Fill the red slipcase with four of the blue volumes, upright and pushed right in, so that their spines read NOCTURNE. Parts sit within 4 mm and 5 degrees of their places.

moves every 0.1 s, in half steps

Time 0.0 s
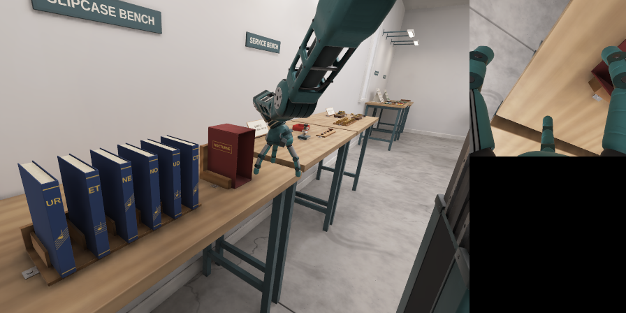C520 R538581453500600500415500553148t500416653i573542653m427542653e533514398

hold
B496500504
B484500516
B469499532
R504496495 B455498546
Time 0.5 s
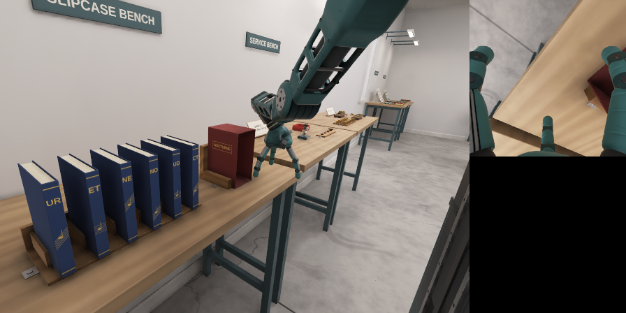C520 R537581450501600499413501549148t500416653i573542653m427542653e536514393

R506494492 B446497553
B442497556
B443497556
B448498551
B458498541
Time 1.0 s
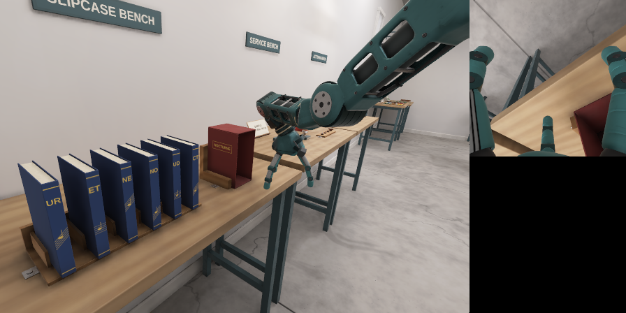C520 R540580428500600500405500531148t500416653i573542653m427542653e549514374

B473499528
R496502503 B488500512
hold
R494504504
hold
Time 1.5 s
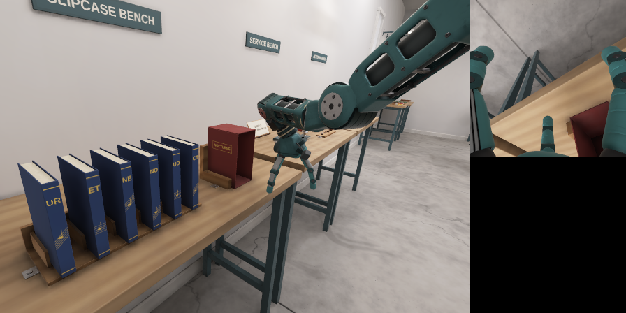C520 R541581424500600500403500526148t500416653i573542653m427542653e553514370

hold
hold
hold
hold
hold
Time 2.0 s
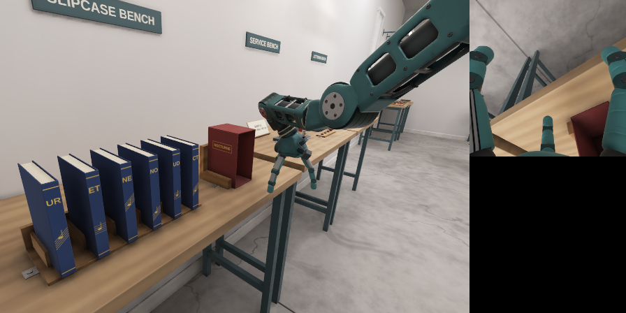C520 R541581424500600500403500526148t500416653i573542653m427542653e553514370

R486506497504504506500t500502500i498499500m502499500
R477510493506510516500t500508500i493496500m507496500
R468514484508516524500t500512500i490494500m510494500
R459514478511518528500t500511500i490495500m510494500
R453512473510520529500t500508500i491495500m509495500
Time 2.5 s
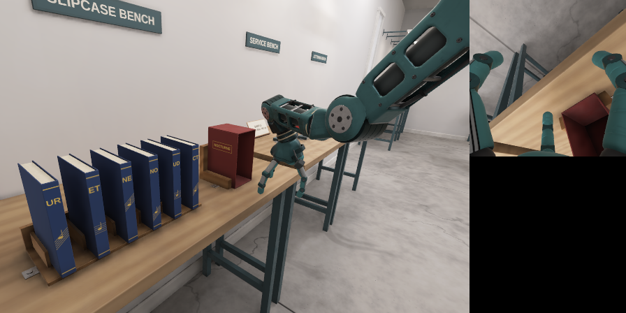C520 R534583421485599507408484535128t500427653i563536653m437536653e556519364

R450510469508520533500t500505500i491495500m509495500
R453508464507520532500t500505500i491495500m509495500
R455506460507520532500t500506500i491495500m509495500
R455502456504520533500t500507500i491495500m509495500
R454498449501520534500t500508500i490494500m510494500
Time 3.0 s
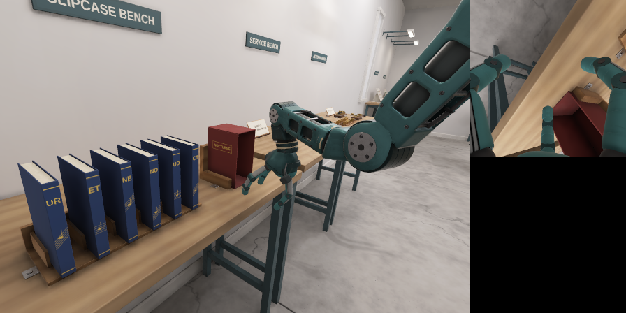C520 R519585410457588520427454551099t500438653i548528653m452528653e561529351

R453492446501520534500t500508500i490494500m510494500
R454488444500520533500t500508500i490494500m510494500
R455484442498520532500t500508500i490494500m510494500
R456480443497520534500t500508500i489494500m511494500
R456476443495520533500t500510500i489494500m510494500
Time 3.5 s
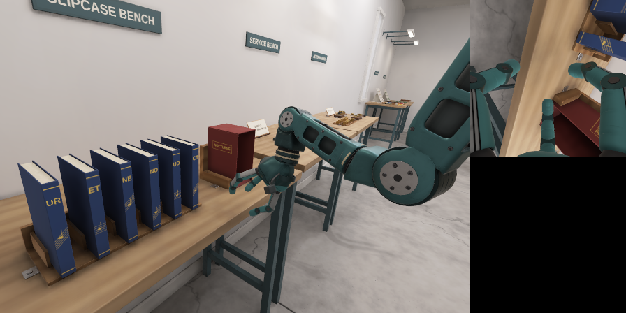C520 R506580395438572529456436563068t500451653i533519653m467519653e568535336

R455472445495520533500t500512500i495497500m505497500
R456466450493520532500t500512500i496498500m504498500
R456462452493520532500t500509499
R457458457493520532500t500508498i487493496m513493496
R457456459491520533500t500503500i499499500m501499500
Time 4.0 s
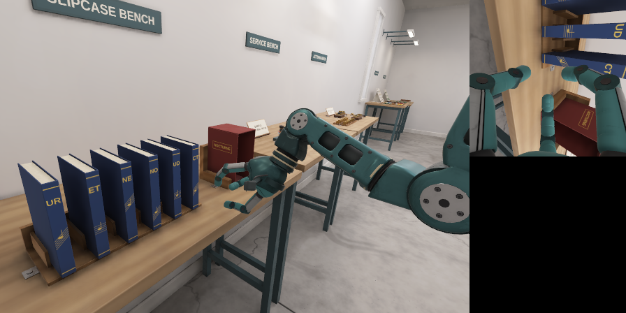C520 R494569383426554539489432573042t500466652i523513651m477513651e575538323

R458452467491518533500t500504499i496498498m504498498
R459448469489518532500t500501501i505503501m495503501
R460446472489518532500
R459444475489518532500
R461442479489516532500
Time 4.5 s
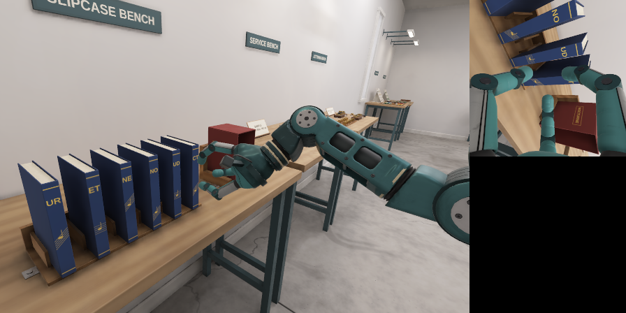C520 R482555375420536548521442578046t500468653i527515652m473516652e579538317

R463440480486516533500
R465438481486514533500
R464438483486514533500
R466436483486514533500
R468434484484512532500
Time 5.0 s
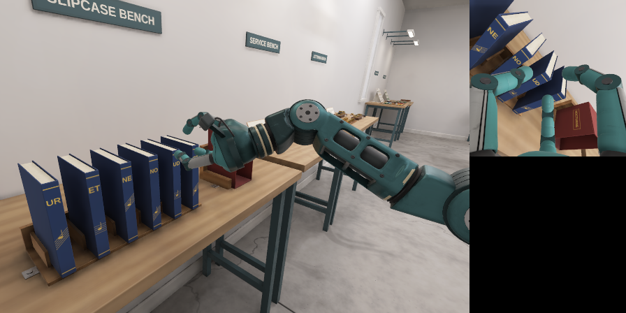C520 R473537371419518556547463580047t500468653i527516652m473516652e580538316

R470434483484510532500
R472434484483510534500
R475434483483508534500
R477436484483506532500
R482446487485504526500
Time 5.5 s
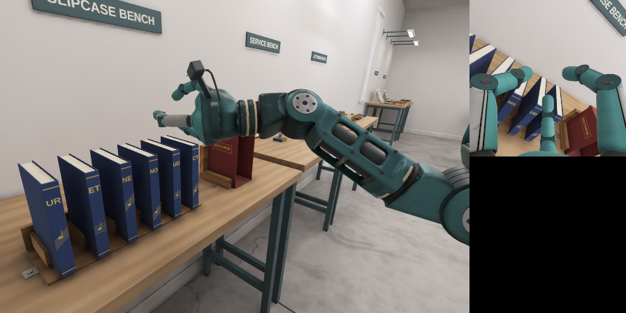C520 R466519367421504561560493579047t500468653i527516652m473516652e578538317

R487460489490504522500
R492478494494502513500
hold
hold
hold
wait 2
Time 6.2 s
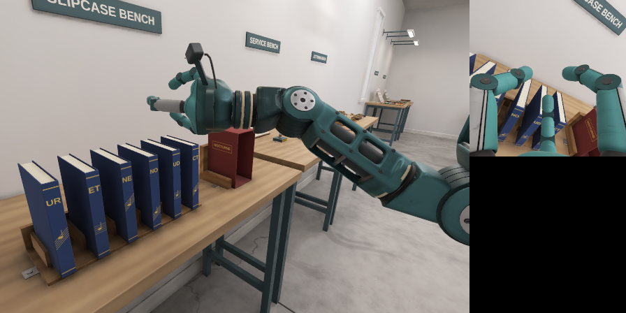C520 R465515366421500562562500579047t500468653i527516652m473516652e577538318

R500506500
R500514500e500514500
R502524501e500528500
R500534500e500538500
R500544500e501540498
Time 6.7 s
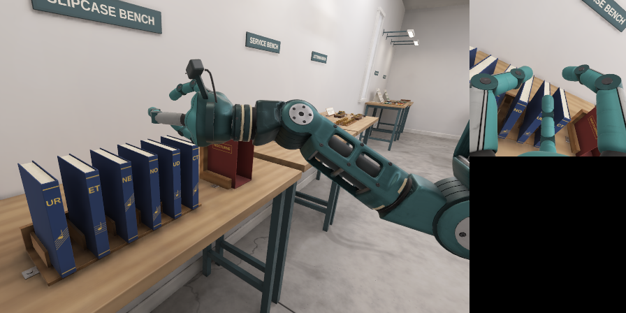C520 R465520366421500562562500579047t500468653i527516652m473516652e577543318

R500552500e504542497
R500550500e503542499
R500542500e500542500
R500540500e500542500
R500540500e500542500
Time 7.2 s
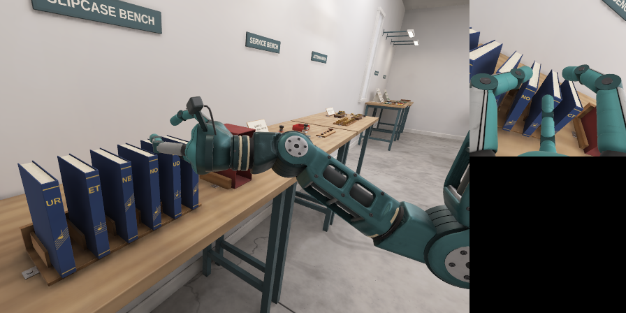C520 R465534366421500562562500579047t500468653i527516652m473516652e577555317

R500542500e500542500
R500540500e500542500
R500542500e500542500
R500540500e500542500
R500542500e500542500
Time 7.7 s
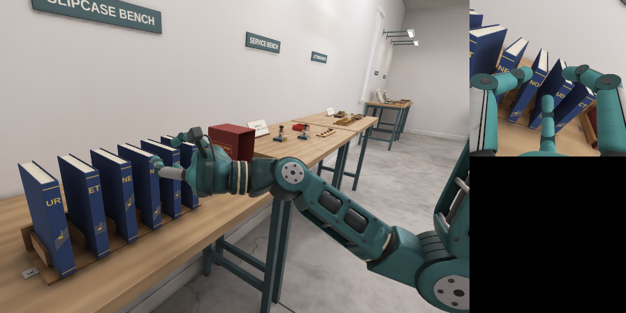C520 R465545366421500562562500579047t500468653i527516652m473516652e577566317

R500542500e500542500
R500542500e500542500
R500542500e500542500
R500542500e500542500
R500542500e500542500
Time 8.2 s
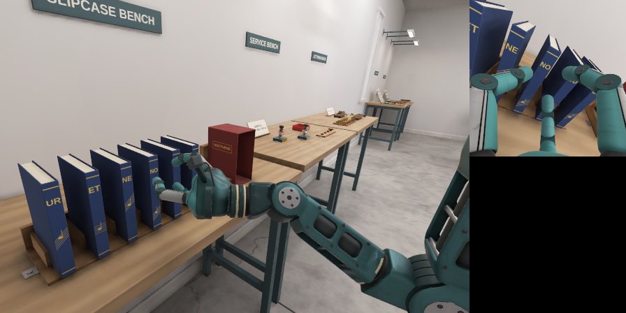C520 R465557366421500562562500579047t500468653i527516652m473516652e577577317

R500542500e500542500
R500540500e500542500
R500540500e500542500
R500538500e500542500
R500532500e497542501
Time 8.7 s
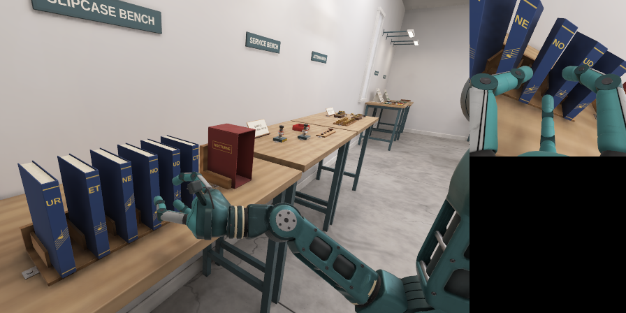C520 R465568366421500562562500579047t500468653i527516652m473516652e577589317

R500524500e496536503
R500514500e497520501
hold
R500500500
hold
hold
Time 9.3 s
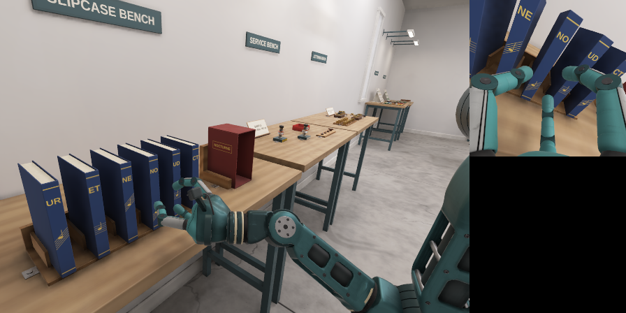C520 R465570366421500562562500579047t500468653i527516652m473516652e577593318

R488502512
R475504524
R466504533
R462504533
R463502531
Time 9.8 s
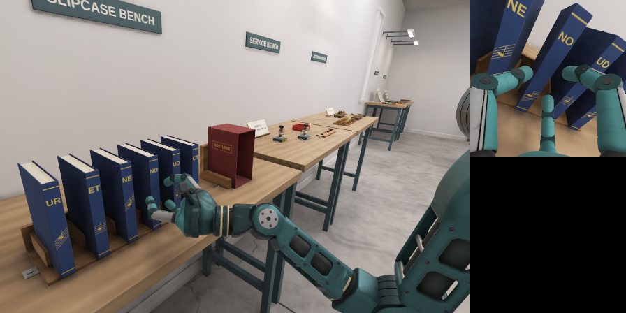C520 R458571372421500562562500579047t500468653i527516652m473516652e570593321

R465500527
R468500516
R475500506
R485500499
hold
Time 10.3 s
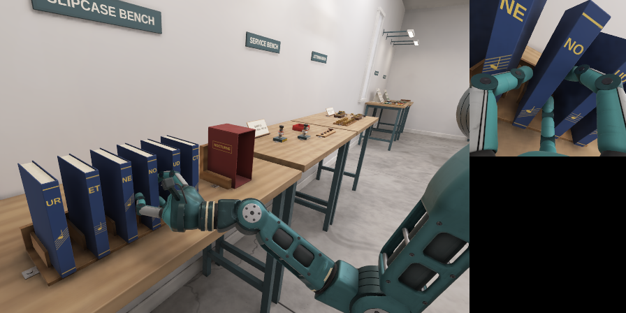C520 R451571376421500562562500579047t500468653i527516652m473516652e563591325

hold
hold
Rm500500501
Rt500513502i503502500m497502500
Rt500523495
Rt500524493
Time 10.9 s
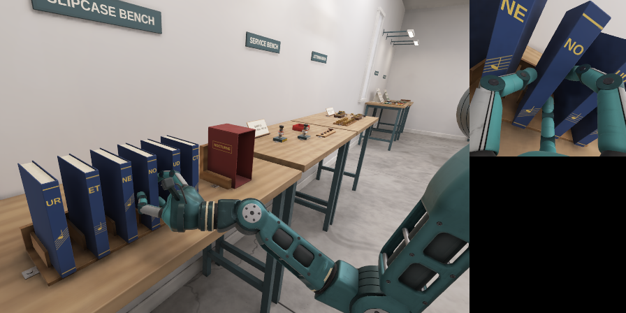C520 R451571375421500562562500579043t500478654i529517652m471517652e563591325

Rt500527487
Rt500526487
Rt500526487i500500501m501500501
Rt500526486i499499501m502499501
Ri498499501m503498501
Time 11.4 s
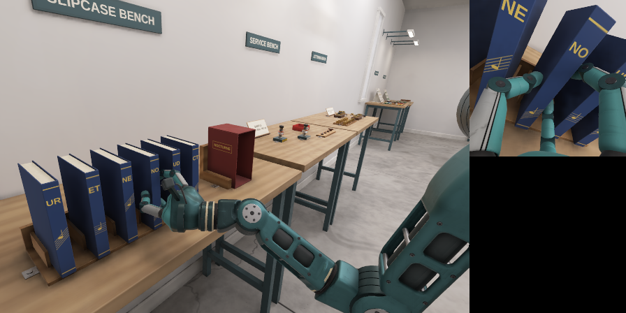C520 R451571375421500562562500579043t500484652i532518653m468518653e563591325

Ri496497500m505497500
R499500502i494497499m506496499
hold
hold
hold
R518494486503500504500
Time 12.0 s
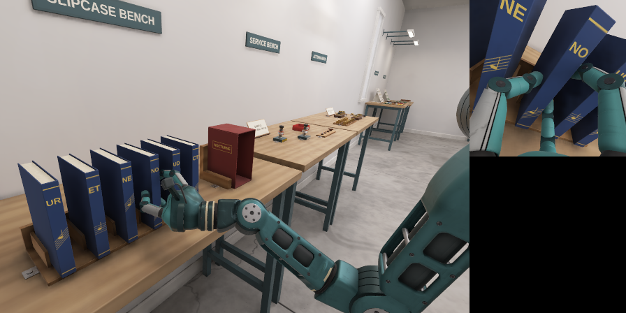C520 R451571376421500562562500579043t500484652i532518654m468518654e563591325

R539488470505500507500
R564488451
R580490436
R588494429
R590494434
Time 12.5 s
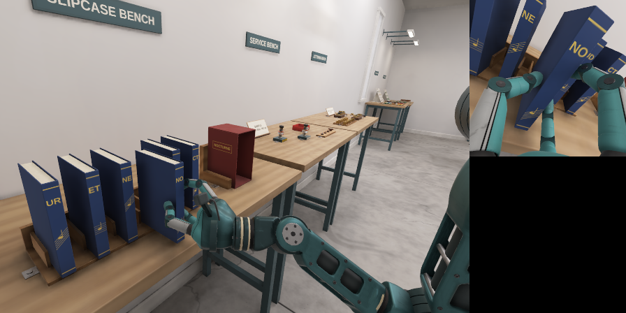C520 R470570361421498562562500579043t500484652i532518654m468518654e581593316

R594496457
R596496484
R590498530502500501500
R579498567
R571496588
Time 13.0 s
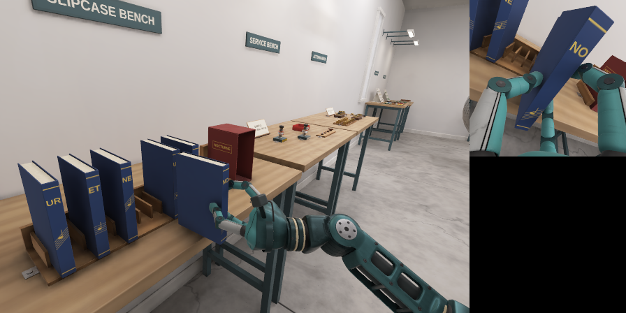C520 R493570365421498561561500579043t500484652i532518654m468518654e597591303

R567496590
R567496590
R570496589
R572498590
R571498592
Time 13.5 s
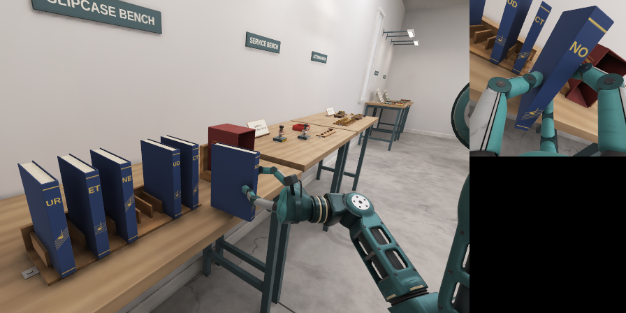C520 R512570389421498561561500579043t500484652i532518654m468518654e583593305

R569498591501502503500
R567498590
R566498588
R562498583
R551498569
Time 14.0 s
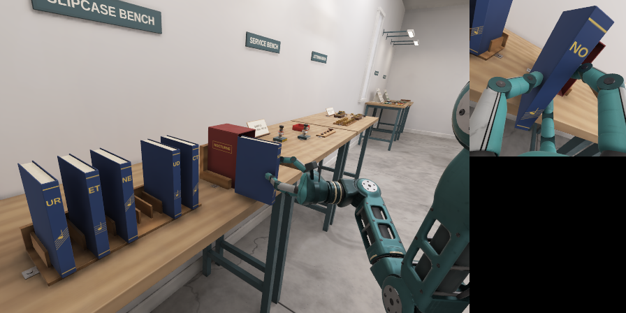C520 R529570412421497561561500579043t500484652i532518654m468518654e581593326

R536498553
R516498530
R500498513
hold
R496498500
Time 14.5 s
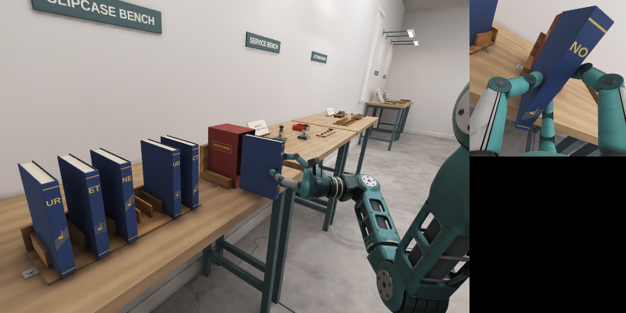C520 R532570418421498562562500579043t500484652i532518654m468518654e582592333

hold
hold
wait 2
R501496498503500504500
hold
hold
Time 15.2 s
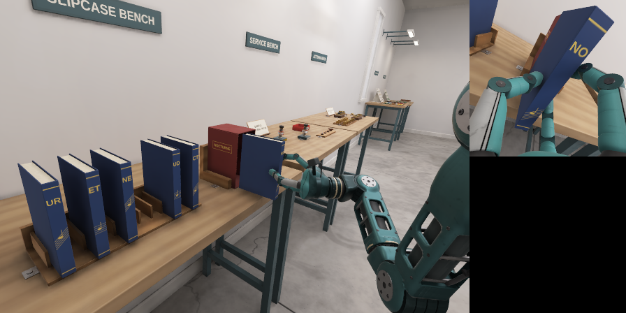C520 R531570418421496562562500579043t500484652i532518654m468518654e582592333

hold
R498500499500506500500
R496502498500512500500
R496504500500510500500
R494502504
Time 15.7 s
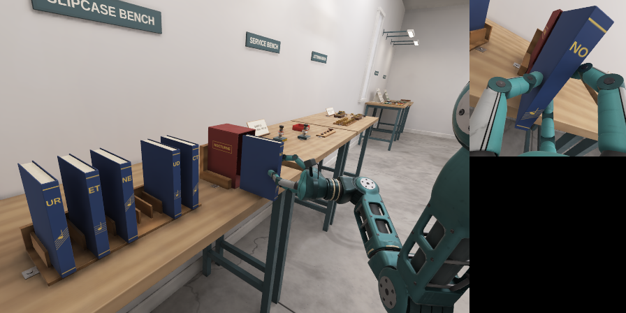C520 R531571418425498567567500575043t500484652i532518654m468518654e581592330

R490500506
R489498508501500503500
R487498509
R483498512
R476498517
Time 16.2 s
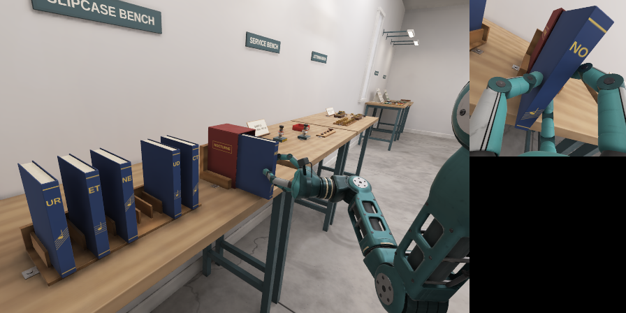C520 R527571421425497567567501575043t500484652i532518654m468518654e581592332

R469498523
R461498530
R456496532
R454498531
R457498530502498501500
